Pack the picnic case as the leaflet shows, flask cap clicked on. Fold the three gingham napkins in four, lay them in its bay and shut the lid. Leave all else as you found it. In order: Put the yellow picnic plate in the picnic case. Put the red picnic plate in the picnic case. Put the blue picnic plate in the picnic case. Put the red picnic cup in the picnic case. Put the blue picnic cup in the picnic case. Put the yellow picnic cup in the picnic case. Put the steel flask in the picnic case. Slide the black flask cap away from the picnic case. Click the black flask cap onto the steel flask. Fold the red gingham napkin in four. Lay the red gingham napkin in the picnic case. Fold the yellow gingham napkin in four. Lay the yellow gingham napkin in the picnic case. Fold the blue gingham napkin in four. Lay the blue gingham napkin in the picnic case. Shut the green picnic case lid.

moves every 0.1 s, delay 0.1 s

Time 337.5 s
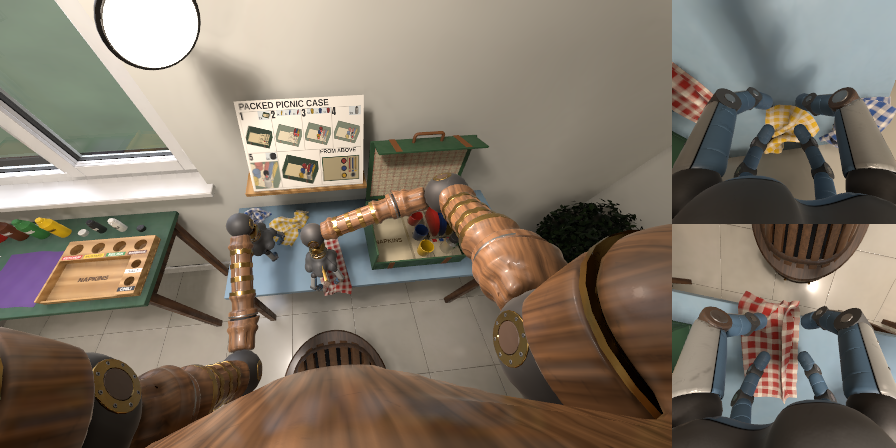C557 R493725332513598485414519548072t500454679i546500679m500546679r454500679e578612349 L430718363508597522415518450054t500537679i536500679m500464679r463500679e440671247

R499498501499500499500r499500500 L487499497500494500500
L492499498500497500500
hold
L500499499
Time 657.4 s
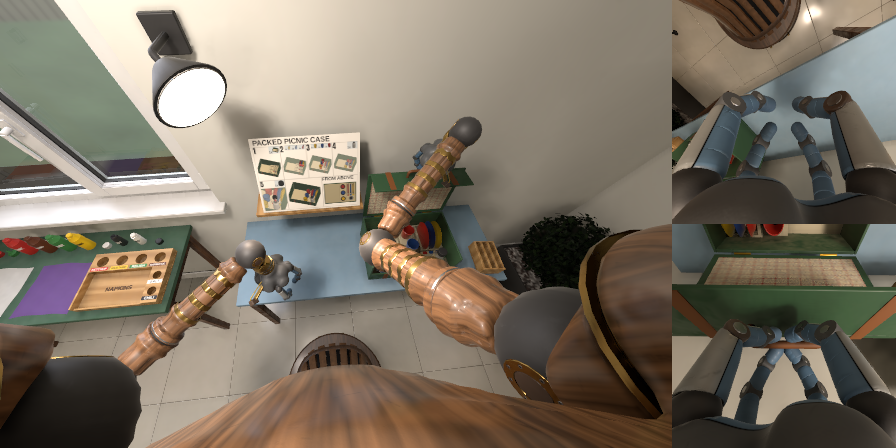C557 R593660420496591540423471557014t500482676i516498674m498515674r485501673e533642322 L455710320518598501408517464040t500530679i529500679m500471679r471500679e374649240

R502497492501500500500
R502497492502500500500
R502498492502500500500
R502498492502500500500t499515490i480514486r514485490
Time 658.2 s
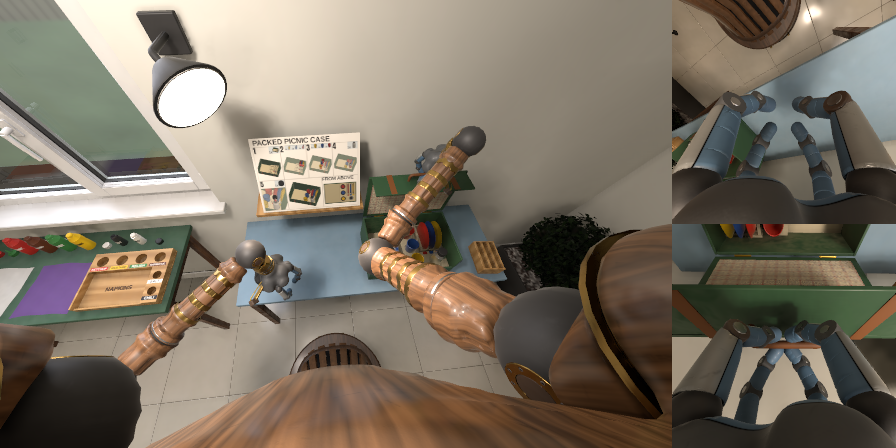C557 R594661415496589545423468556014t500481676i516498674m499515674r485501673e533646317 L455710320518598501408517464040t500530679i529500679m500471679r471500679e374649240

hold
Rt499516490i480515486m515482487r513484491
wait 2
R501496498
R501495498
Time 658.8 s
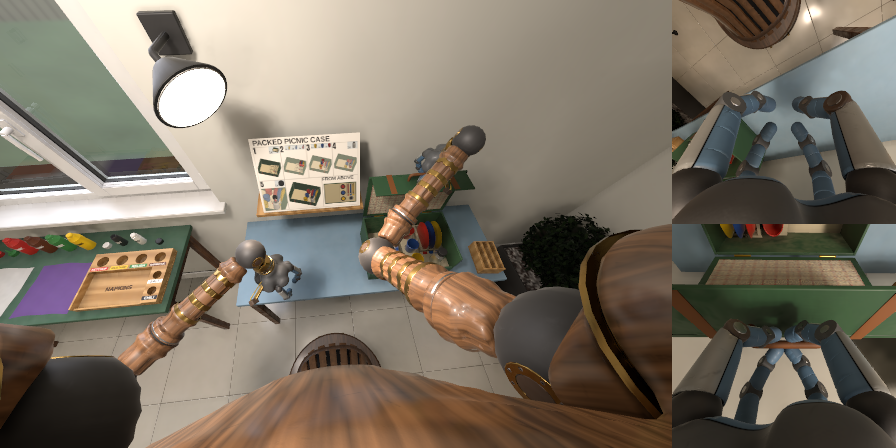C557 R594661416496590544424469556014t500481676i517498674m499515674r485501673e533645318 L455710320518598501408517464040t500530679i529500679m500471679r471500679e374649240

R501495497501499500500
R502495494502499500500
R502496490503500500500t499516490i479516485r514484490
R502496487503500500500
R503497484504500500500t499516490i480516486
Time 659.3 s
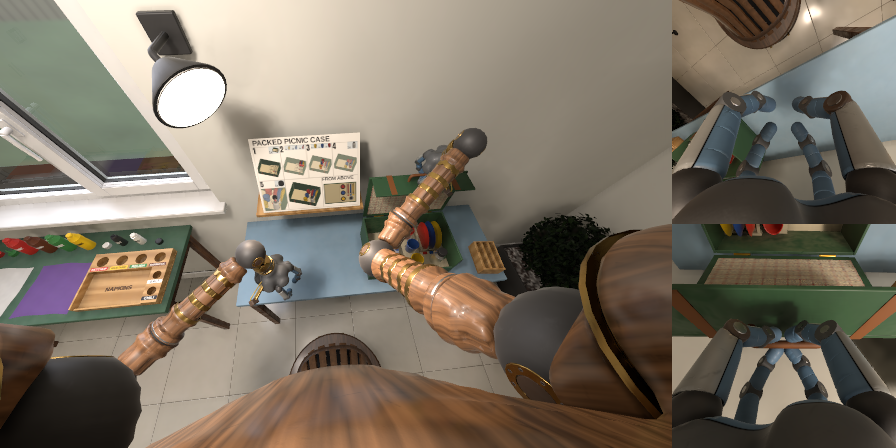C557 R594661414495588546423467555014t500481676i517498674m499515674r485501673e533647315 L455710320518598501408517464040t500530679i529500679m500471679r471500679e374649240

R503498482505500500500t499516490i480517486
R503499480505500501500t499516490
R503500479506500501500t499516490e501512480
R503500478506500500500t499516490e501513477
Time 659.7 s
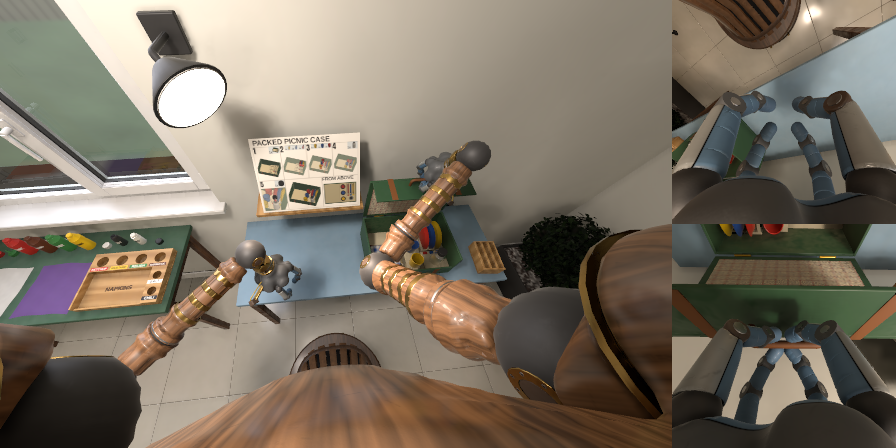C557 R595661408495585552424463553014t500481676i517498675m499515674r485501673e534653307 L455710320518598501408517464040t500530679i529500679m500471679r471500679e374649240

R504501478505500500500t499516490e504514475
R504502478505500501500t499516490e506514474
R504502478506500501500t499516489e507514472
R503503478506500501500t499516490e509514469
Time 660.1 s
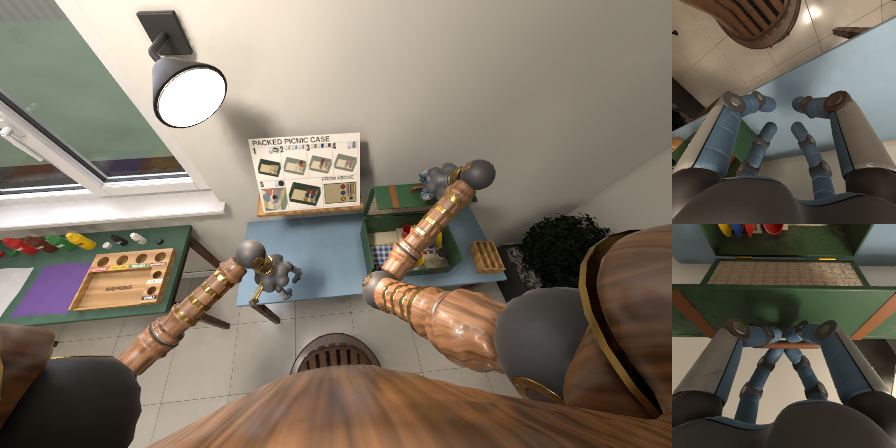C557 R595663400494580559424458549014t500481676i517498675m499515674r485501673e536659295 L455710320518598501408517464040t500530679i529500679m500471679r471500679e374649240

R503504478505500501500t499516490e512514467
R503504478505499500500t499516490e520515461
R503504481505500500500t499516490e523514461
R504503484504500501500t499516490e510507473
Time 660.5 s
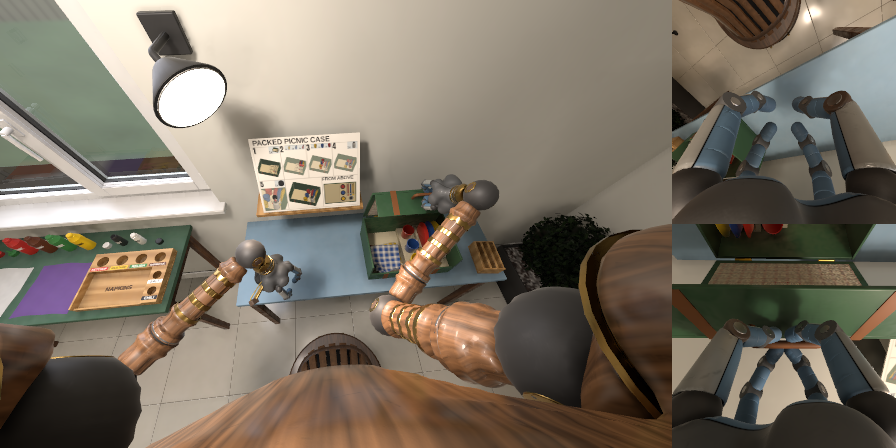C557 R596666393494575566424453545014t500481676i517498675m499515674r485501673e542666278 L455710320518598501408517464040t500530679i529500679m500471679r471500679e374649240

R504502485504500501500t499516490i479517485e490500489
R503503484504500500500t499516490r513484491e476497495
R503504482504500500500t499516490e468494498
R504506480505500501500t499516490e464491501
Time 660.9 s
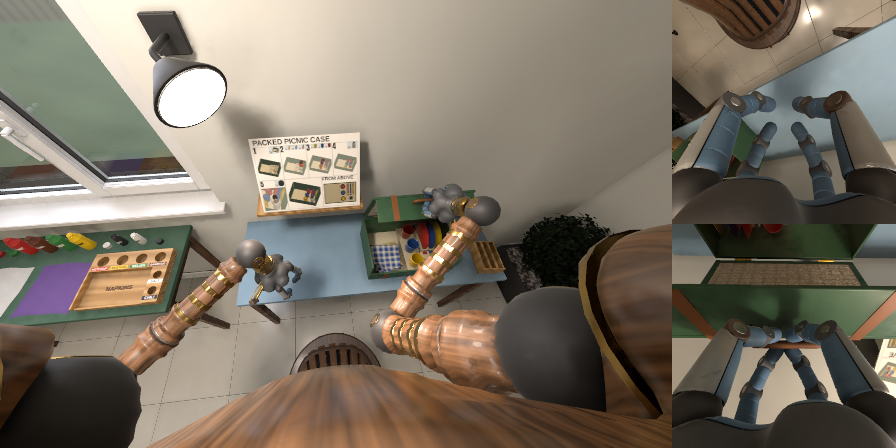C557 R596668388493570571424450542014t500481676i517499675m499515674r485501673e538667271 L455710320517598501408517464040t500530679i529500679m500471679r471500679e374649241

R504507479505500500500t499516490
R504508479505501500500t499516490
R504508480505501501500t499516490
R505509480505500500500t499516490i480517486
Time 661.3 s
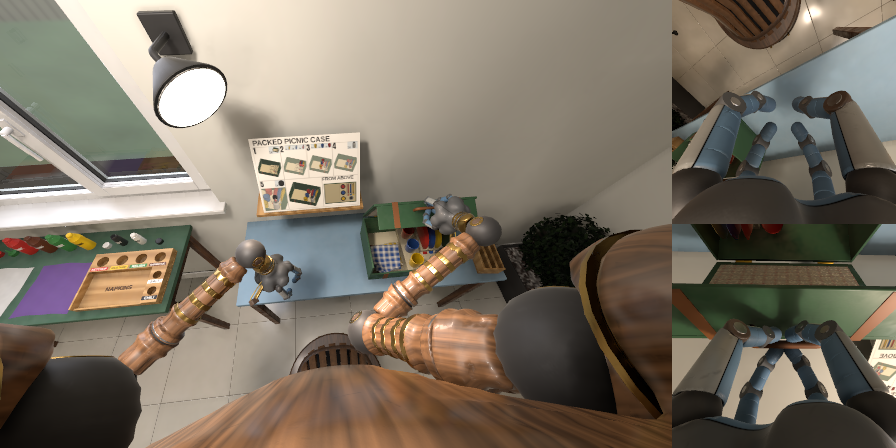C557 R597672381492563577425445537014t500481676i517498675m499515674r485501673e523663270 L455710320518598501408517464040t500530679i529500679m500471679r471500679e375649240

R504510481505500500500t499516489
R504509482504500500500t499516489i479517485
R504509484504500500500t499516489
R504508485504500501500t499516489
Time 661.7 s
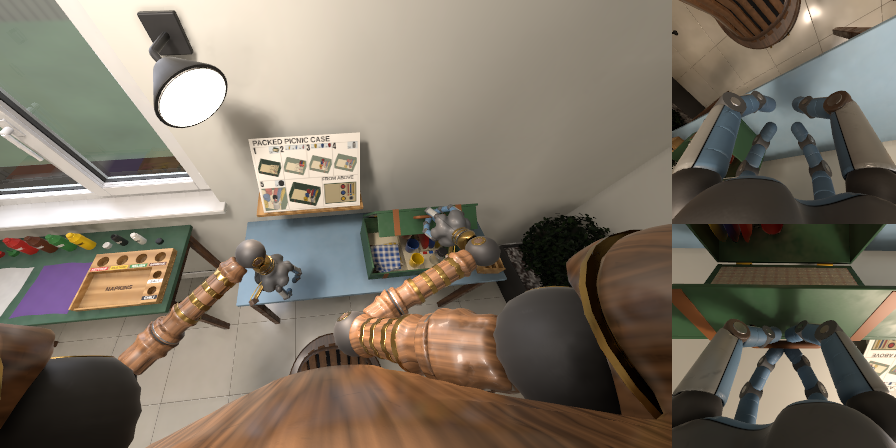C557 R598676374492557582425442533014t500481676i517498675m499515674r485501673e514660269 L455710320518598501408517464040t500530679i529500679m500471679r471500679e375649241

R504506487503500501500t499516489
R504504490502501500500t499516489
R503503492t499516489
R503502493501500500500t499516489
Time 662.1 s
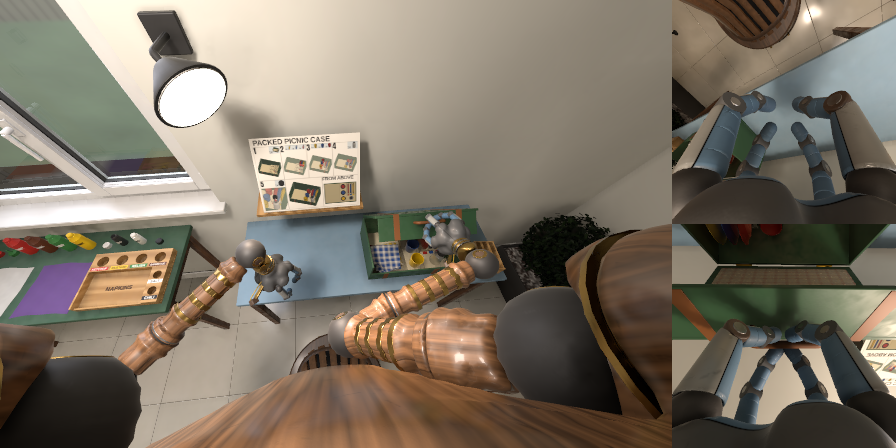C557 R598680370491552585426440529014t500482675i517499675m499515674r485501673e511658268 L455710320518598501408517464040t500530679i529500679m500471679r471500679e375649241

Rt499516489
Rt499516489
Rt499516489
Rt499516489
Rt499516489
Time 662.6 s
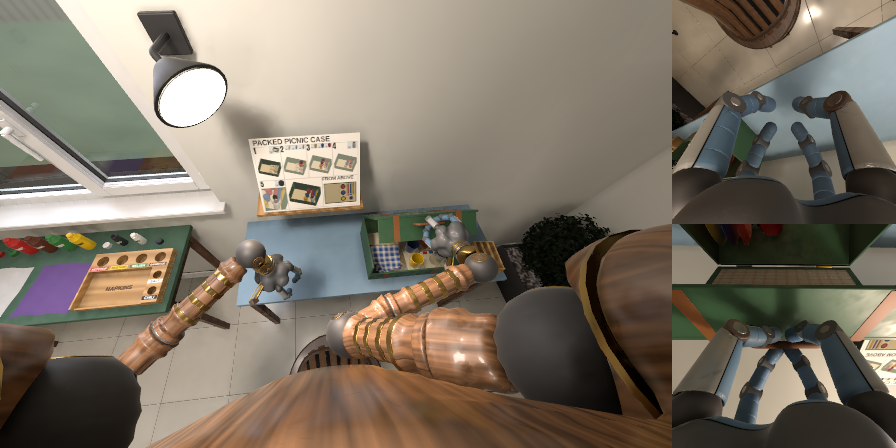C557 R598681370491551585426439529014t500481675i517498675m499515674r485501672e510658268 L455710320518598501408517464040t500530679i529500679m500471679r471500679e375649241

Rt499516489
Rt499516489
Rt499516490r512484492
hold
R503498498 B500501499
R504498499t499516489 B500503498
R504498501 B500505496
R504498502500499499500 B499506495
R504498503 B499507493
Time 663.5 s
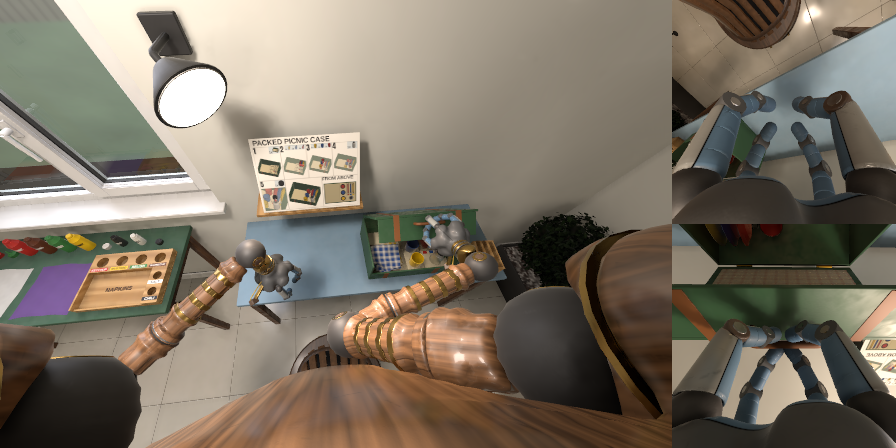C557 R598681370491551585426439529014t500481675i517498675m499515674r485501672e510658269 L455710320518598502408517464040t500530679i529500679m500471679r471500679e374649241

R505498504500499500500 B499509492
R506498505500498500500 B499510491
R506498506 B499511491
R506498506500498500500 B499512490
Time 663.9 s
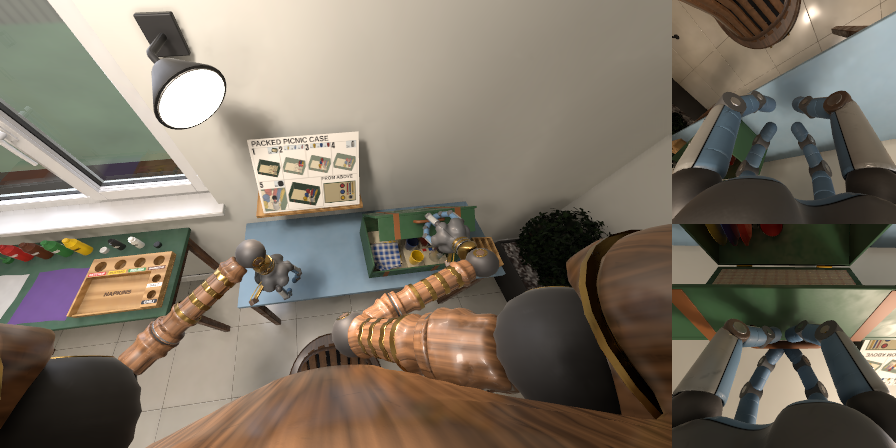C557 R599681373489551585425439527014t500482675i517499675m499515674r485501672e514660269 L455710320518598501408517464040t500530679i529500679m500471679r471500679e374649241

R507498507500498500500 B499513488
R507498508500498499500 B499514487
R508498509500498499500 B499515487
R508498509500498499500 B499516487
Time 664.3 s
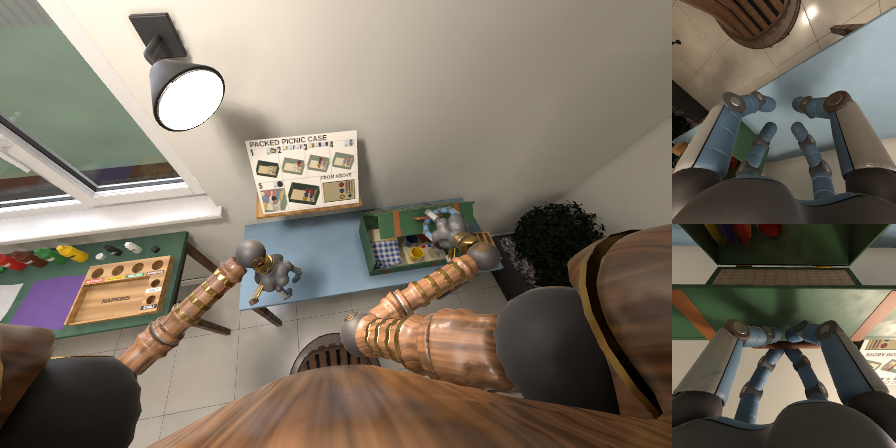C557 R599681378485551585424439524014t500482675i517499675m499515674r485501672e520662269 L455710320518598502408517464040t500530679i529500679m500471679r471500679e375649241

R508498509500498500500 B499516486
R508498510500498500500 B499516486
R509498510500498499500 B499516486
R509498509500498499500 B499516486
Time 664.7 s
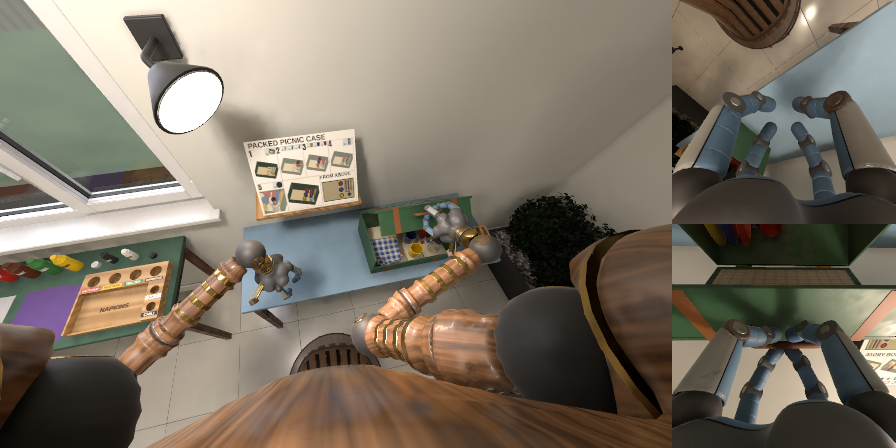C557 R600681384482551584423439520014t500482675i517499675m499515674r485501672e528665269 L455710320518598502408517464040t500530679i529500679m500471679r471500679e375649241

R509498509e523507496 B499516487
R509498509500499499500e524506495 B499515487
R509498509500498499500 B499514487
R509498508501498500500 B499514488
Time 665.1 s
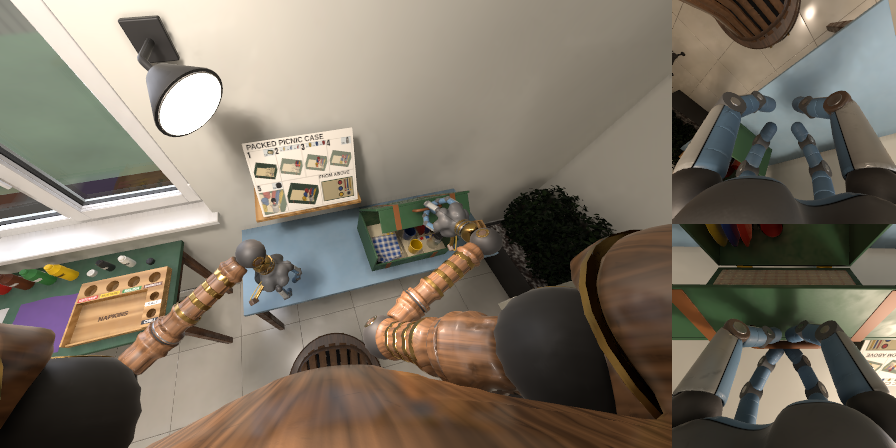C557 R601681389479552583422440518014t500482675i517499675m499515674r485501672e537667268 L455710320518598502408517464040t500530679i529500679m500471679r471500679e375649241

R509499507501499500500t499516490i478516484 B499513489
R508499507500499499500 B499512489
R508499507500499499500 B499511490
R509499505 B499510491
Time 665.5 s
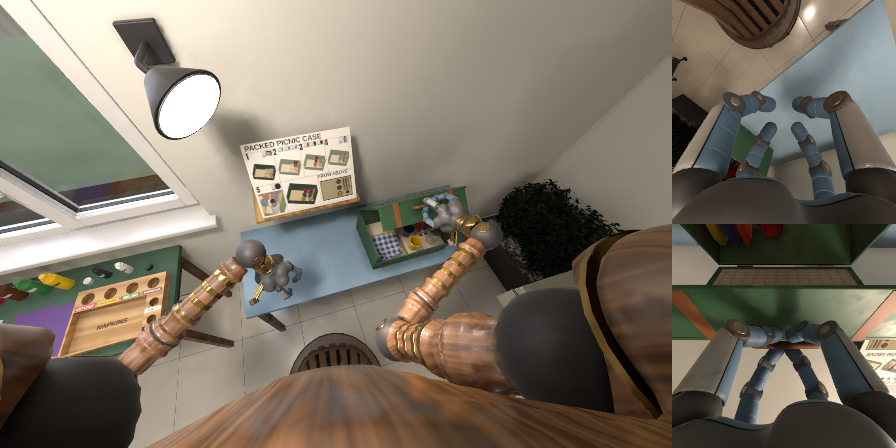C557 R601681393476551582422439515014t500482675i517499675m499515674r485501672e545669266 L455710320518598502408517464040t500530679i529500679m500471679r471500679e374649241

R509499504500500500500 B499509493
R509499503 B500507494
R509499501500500499500 B500506495
R509499501 B500504496
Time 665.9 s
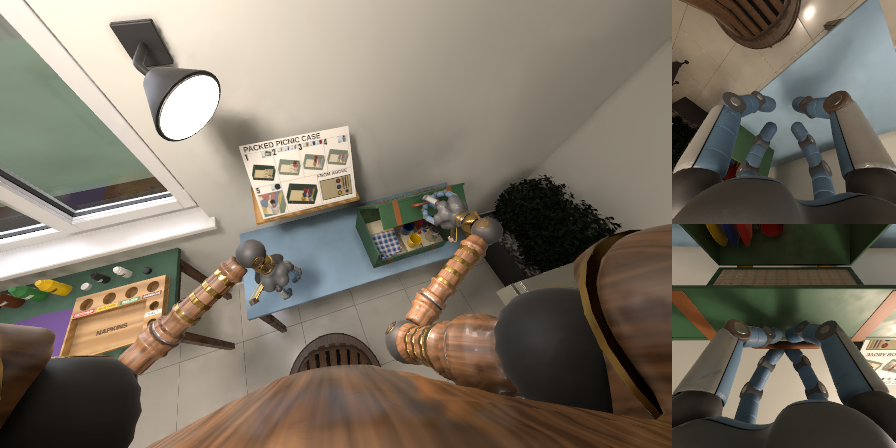C557 R601681397474551582422439513014t500482675i517499675m499515674r485502672e552670265 L455710321518598502408517464040t500530679i529500679m500471679r471500679e375649241

B500502498
hold
hold
R502498498500500500500
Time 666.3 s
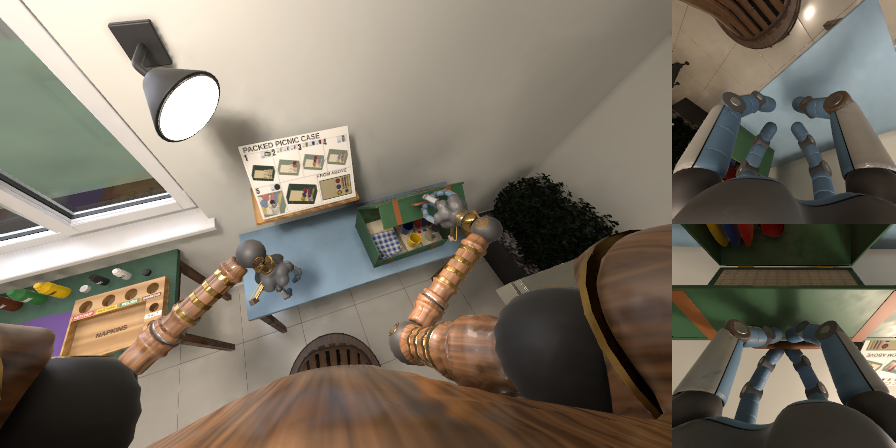C557 R601681398473552581421440513014t500482675i517499675m499516674r485502672e554670265 L455710321518598502408517464040t500530679i529500679m500471679r471500679e375649241

R502499498
R501501497
R499503495
R500505494501501500500
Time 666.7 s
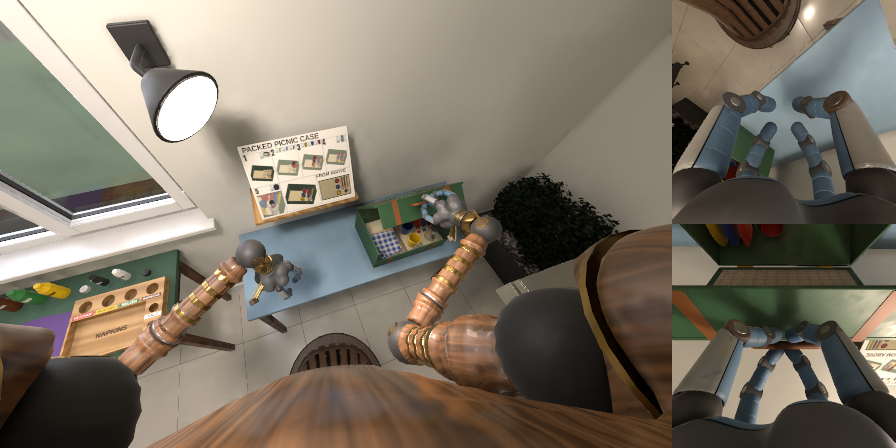C557 R600681397473551581421439512013t500482675i517499675m499515674r485501673e551670265 L455710320518598501408517464040t500530679i529500679m500471679r471500679e374649241

R501507493
R501508491501500501500
R502510490502500501500
R502512488502500501500
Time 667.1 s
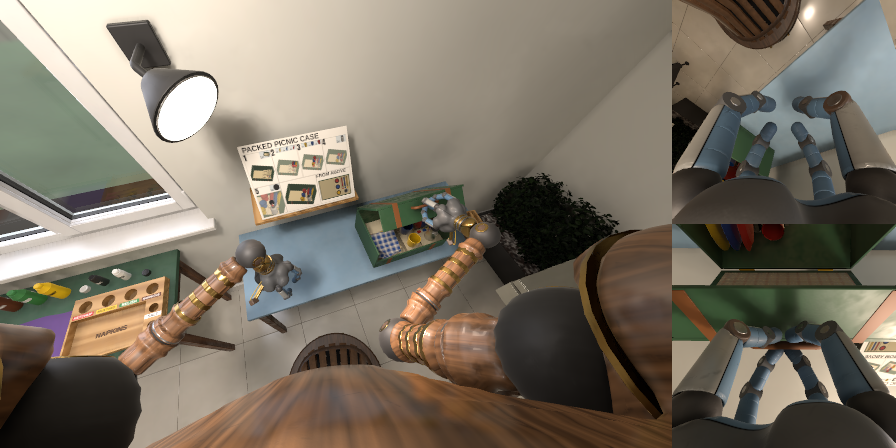C557 R601684395473550583422439512013t500482675i516499674m499515674r485501673e545669267 L455710321517598502408517464040t500530679i529500679m500471679r471500679e374649241

R502513487502500501500
R502514487502500501500t499515490i477515483m514482488r512484492
R503512486502500501500t500511493i481499487m499482488r517503489
R505510482502500501500t500509495i483495489m495484490r516508490
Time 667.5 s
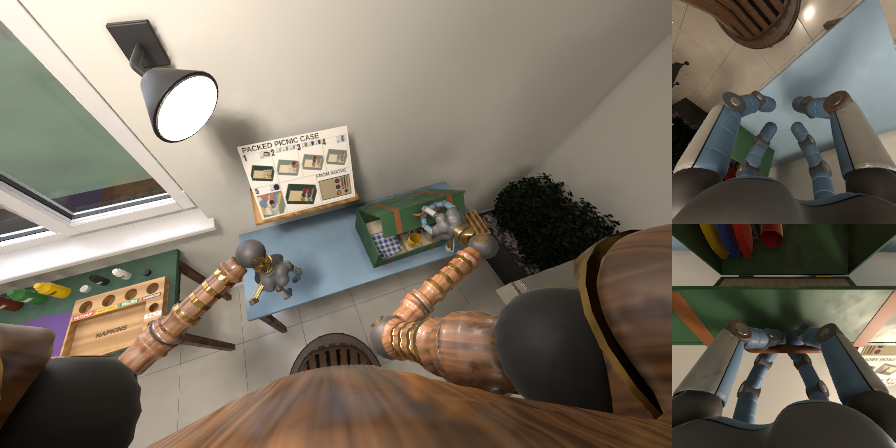C557 R601691390472546584423437509003t500487672i512505672m505510671r487492672e539668267 L455710320517598501408517464040t500530679i529500679m500471679r471500679e374649240

R506510482503500501500
R508511482
R509512483502500500500t500509495i485499490r514502491
R509512484503500501500t500510495m499486491
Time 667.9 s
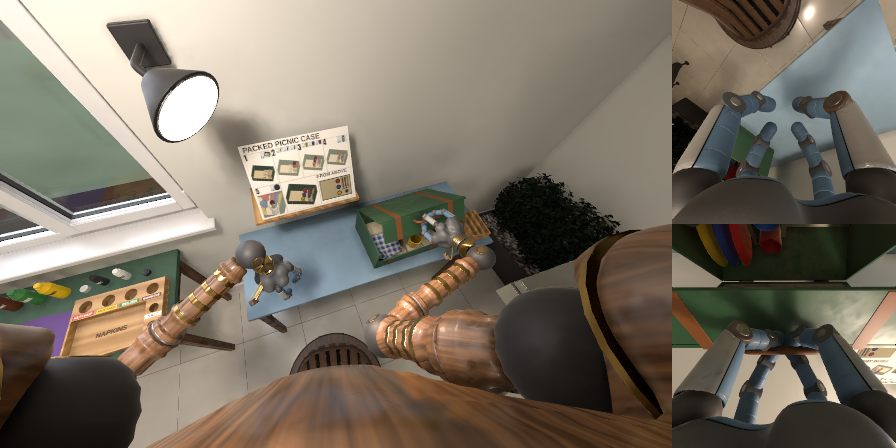C557 R602697386472543586424436507000t500488672i509501671m501507670r489498671e535667268 L455710320518598502408517464040t500530679i529500679m500471679r471500679e374649240

R508513485r515502491e502501497
R508514485502501500500e503501497
R508514486503500501500t500511494i484499489m499485490r516502490
R507515486502500501500
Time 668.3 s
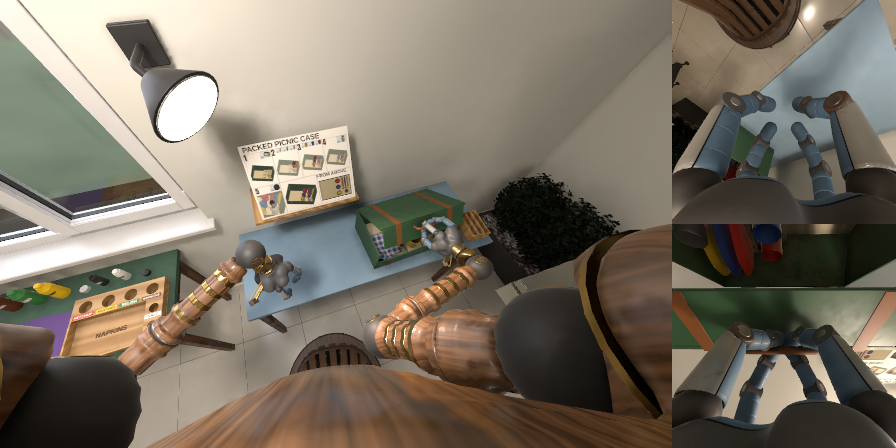C557 R604703382471539587424435504000t500489673i509502672m501507671r489498672e534667267 L455710320518598501408517464040t500530679i529500679m500471679r471500679e374649240

R507515487502500500500
R507515488502500501500t500511493i483498488m499484489r517502489
R507515488502500501500
R506515488502500500500t500511493m499483489
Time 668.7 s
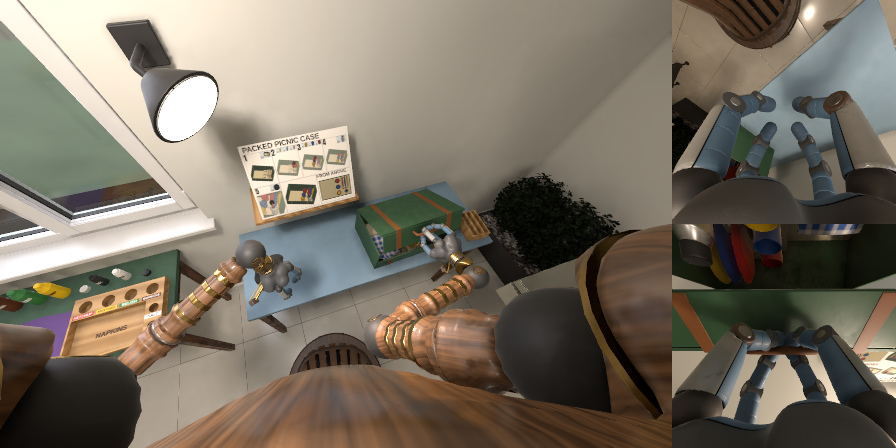C557 R605710379471535589425434501000t500490674i509502672m501507671r489498672e535667268 L455710320518598501408517464040t500530679i529500679m500471679r471500679e374649240

R506516489502501500500i482498488
R506517489503501501500
R506517490503500501500t500512493r518502489
R506517491m499483488r518502488
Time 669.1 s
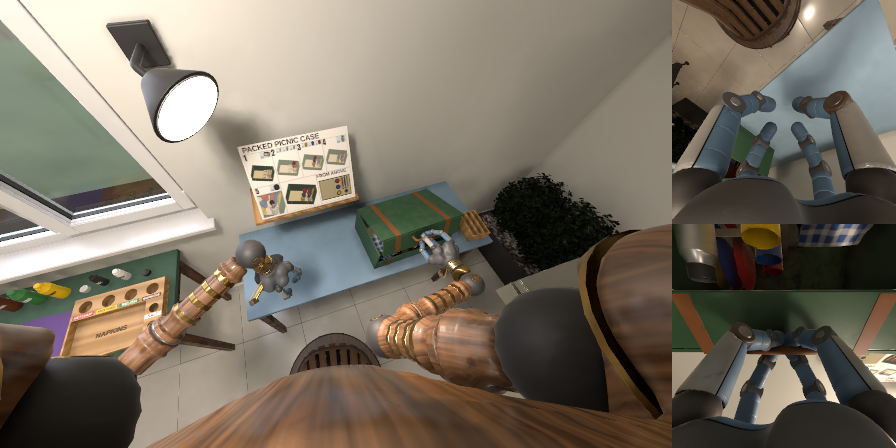C557 R605718377471531591426433499000t500489674i508502673m501507672r489498672e537667268 L455710320518598501408517464040t500530679i529500679m500471679r471500679e374649240

R506517491502500500500
R505517492502500501500t500513492i482498487r519502488
R505517492502500501500t500491505i508498506m499509507r494502506e514503494
R505515493502500500500
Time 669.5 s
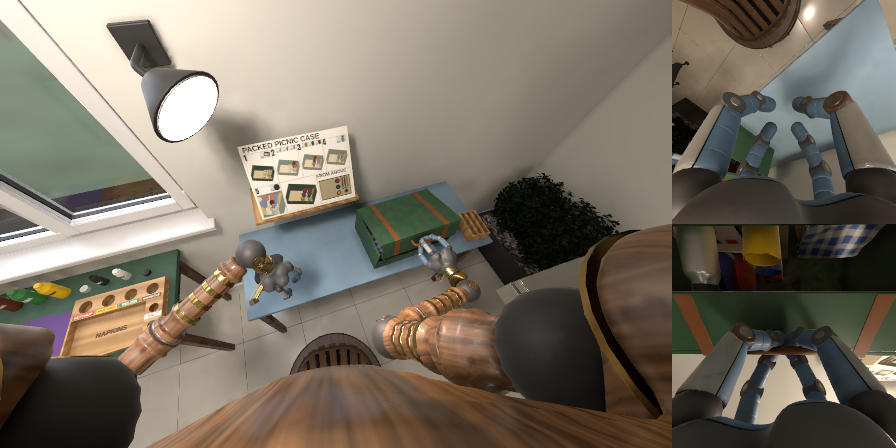C557 R606726375470527592427432496000t500490674i508502673m501507672r489498673e541668268 L455710320518598501408517464040t500530679i529500679m500471679r471500679e374649241

R504513494502500500500t500497502i503499502m500505503r497502502
R502512497501500501500t500511494i488501492m500489493r511501493
R501510498501500501500t500518489i478501485m500479486r520500486
R500507499t500513492i483501488m500484489r515500489
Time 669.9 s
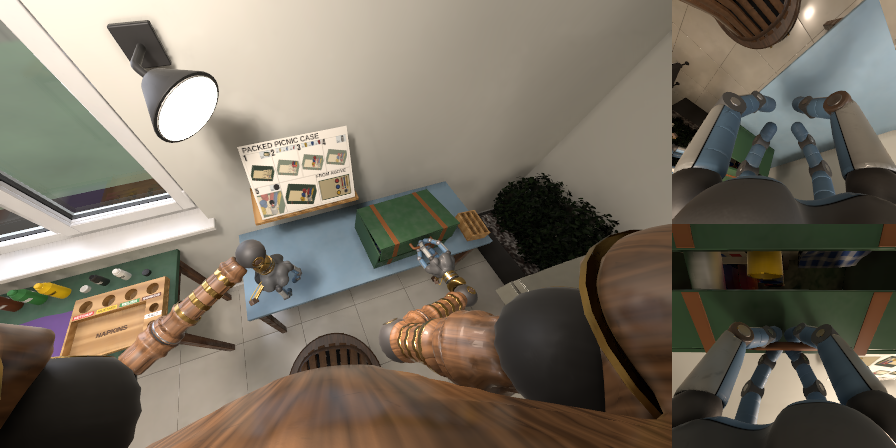C557 R607733374470523592428431494007t500485677i513500677m500512676r487500676e546670266 L455710321517598502408517464040t500530679i529500679m500471679r471500679e374649241

R501505498t500510495i486500492m500486492r513500492
Rt500509495i486500492m500487491r513501492
R501499497t500493504i506500505m500508505r493501505
Rt500497502i503500502m500503502r497501502
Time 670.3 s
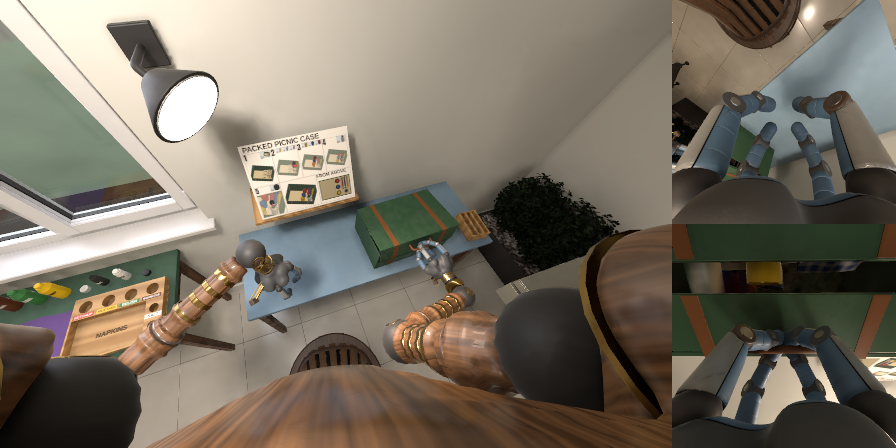C557 R607736374470522593428431493001t500489675i509500674m500509675r489499674e548670265 L455710320518598501408517464040t500530679i529500679m500471679r471500679e374649241

Rt500504498i494500496m500494497r505501497
Rt500512493i486500490m500485490r513500491
Rt500509494i489501493m500489493r510500494
Rt500508496i491501495m500491495r507501496
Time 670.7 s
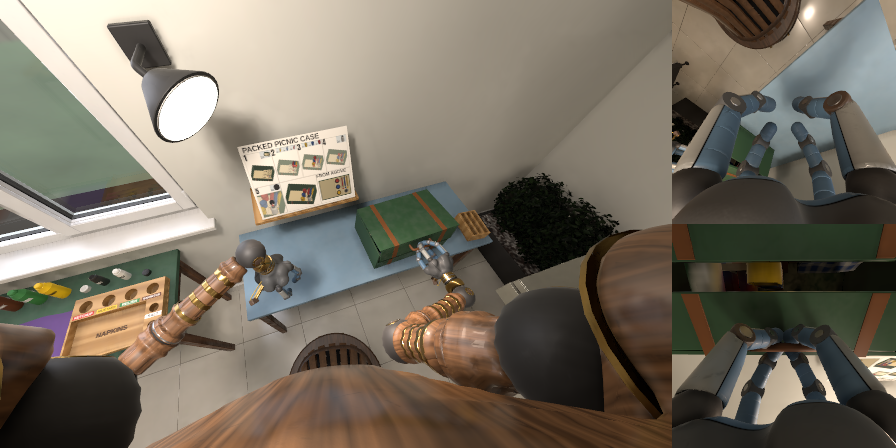C557 R607736374470522593428431493004t500486677i511499676m500510675r489499675e548670266 L455710321517598502408517464040t500530679i529500679m500471679r471500679e374649241

Ri490501495m499491495r508501496
Rt500509495i488501493m499489493r510501494
R501500497501500500500t500509495i489501494m499489494r509501495
R501503497502500500500t500507496i491501495m499491495r507501496
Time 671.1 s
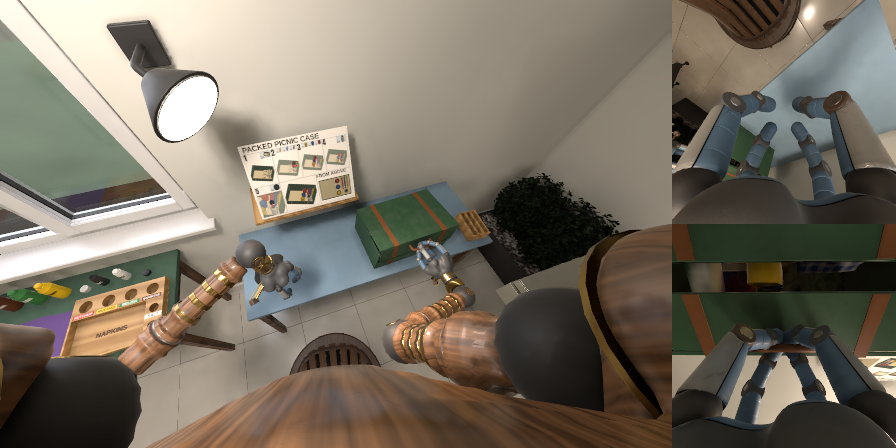C557 R607736374470522593428431493003t500487677i510499676m501509675r489499675e548670265 L455710320517598501408517464040t500530679i529500679m500471679r471500679e374649241

R501504497t500506497i493501496m500493496r506501497
R501505497i494501497m500494497r505501498
R501504497t500505497i495501497m500495497r504501498
R500504498t500504498i496501498m500495498r503501499
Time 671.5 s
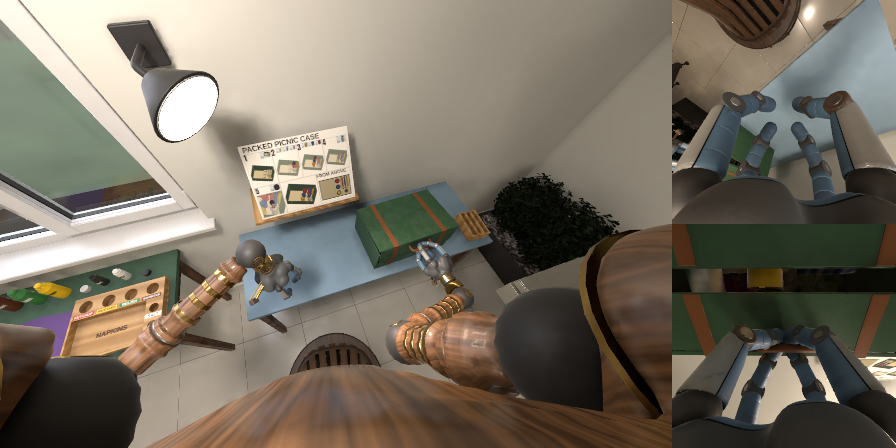C557 R607738374470521593428431492003t500487677i511499676m500510676r489499675e550670265 L455710320518598501408517464040t500530679i529500679m500471679r471500679e374649241

R500504498t500503498i497501498m500497498r502501499
R501505498t500503499i498501499m500497499r501501500
R501505498t500502499i498501499m500498499r500501500
R500504498i499501499m500499499
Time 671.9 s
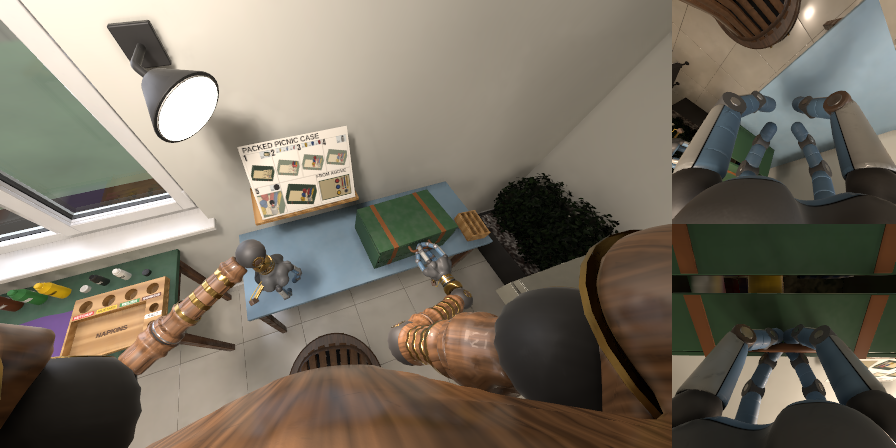C557 R607741374470521593428431492005t500486678i512499677m500511677r488500676e552670265 L455710321518598502408517464040t500530679i529500679m500471679r471500679e374649241

R500504499t500502499i499501500m500499500r499500501
R500504499t500501499i500501500m500500501r499500501
R500504498t500501500
R500504498i500501500r499500500
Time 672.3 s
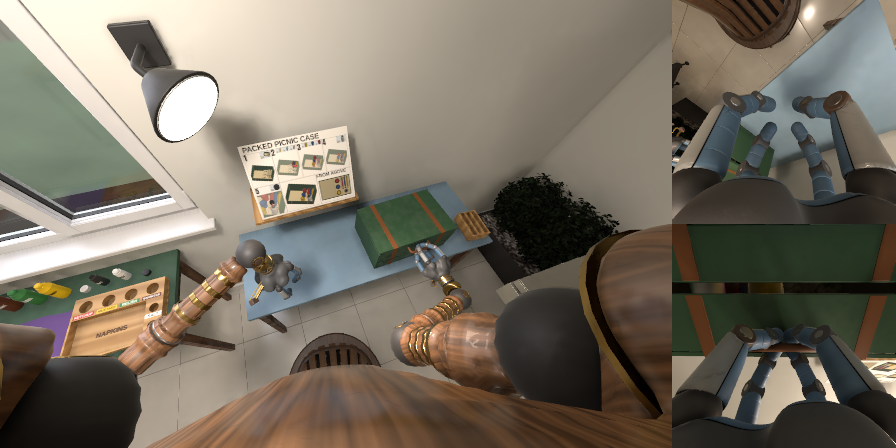C557 R607743374470521593428431492007t500486678i513499677m500512678r486500677e554670264 L455710321517598502408517464040t500530679i529500679m500471679r471500679e374649241

R501504499t500501500i501501501m500500499r499500501
R501504499m500501500r498500501
R500504499
R500504499t500500499
